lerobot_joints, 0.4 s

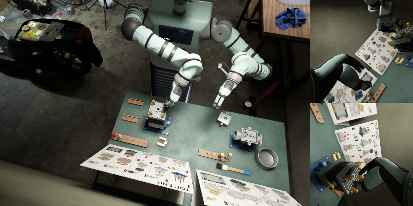R joints 131 19 -95 76 119 -115 106, 541 42 230, 1 -50 -86, 100 3 0, 12, tips 13 22 104, 13 56 105, 5 37 62. L joints 39 64 6 132 84 -93 60, 508 260 242, 41 -13 -90, -86 26 -43, 37, tips 12 -14 105, 17 -64 105, 4 -64 106. Torso joints 186. Base. Camera 933 93 969, -45 -12 -89, -24 97 -1
{"right_j1.pos": 131.5, "right_j2.pos": 19.3, "right_j3.pos": -95.3, "right_j4.pos": 76.1, "right_j5.pos": 119.4, "right_j6.pos": -115.5, "right_j7.pos": 106.4, "right_grip.pos": 15, "right_thumb_x.pos": 12.8, "right_thumb_y.pos": 22.2, "right_thumb_z.pos": 104.3, "right_index_x.pos": 12.6, "right_index_y.pos": 56.4, "right_index_z.pos": 105.3, "right_middle_x.pos": 5.2, "right_middle_y.pos": 37.1, "right_middle_z.pos": 62.4, "left_j1.pos": 38.6, "left_j2.pos": 63.6, "left_j3.pos": 6.1, "left_j4.pos": 131.6, "left_j5.pos": 84.0, "left_j6.pos": -92.7, "left_j7.pos": 60.0, "left_grip.pos": 46, "left_thumb_x.pos": 12.4, "left_thumb_y.pos": -14.3, "left_thumb_z.pos": 104.8, "left_index_x.pos": 17.2, "left_index_y.pos": -64.1, "left_index_z.pos": 105.5, "left_middle_x.pos": 3.6, "left_middle_y.pos": -64.2, "left_middle_z.pos": 105.5, "t1.pos": 186.1, "forward.pos": 0.0, "left.pos": 0.0, "turn_left.pos": 0.0}

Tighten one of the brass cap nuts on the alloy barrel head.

{"right_j1.pos": 129.1, "right_j2.pos": 22.3, "right_j3.pos": -91.9, "right_j4.pos": 84.9, "right_j5.pos": 108.1, "right_j6.pos": -112.6, "right_j7.pos": 95.1, "right_grip.pos": 15, "right_thumb_x.pos": 12.9, "right_thumb_y.pos": 22.0, "right_thumb_z.pos": 104.6, "right_index_x.pos": 12.5, "right_index_y.pos": 57.0, "right_index_z.pos": 105.4, "right_middle_x.pos": 5.1, "right_middle_y.pos": 37.1, "right_middle_z.pos": 61.9, "left_j1.pos": 38.6, "left_j2.pos": 63.7, "left_j3.pos": 6.1, "left_j4.pos": 131.6, "left_j5.pos": 84.1, "left_j6.pos": -92.7, "left_j7.pos": 60.1, "left_grip.pos": 46, "left_thumb_x.pos": 12.3, "left_thumb_y.pos": -14.3, "left_thumb_z.pos": 104.8, "left_index_x.pos": 17.2, "left_index_y.pos": -64.2, "left_index_z.pos": 105.4, "left_middle_x.pos": 3.6, "left_middle_y.pos": -64.3, "left_middle_z.pos": 105.5, "t1.pos": 185.8, "forward.pos": 0.0, "left.pos": 0.0, "turn_left.pos": 0.0}
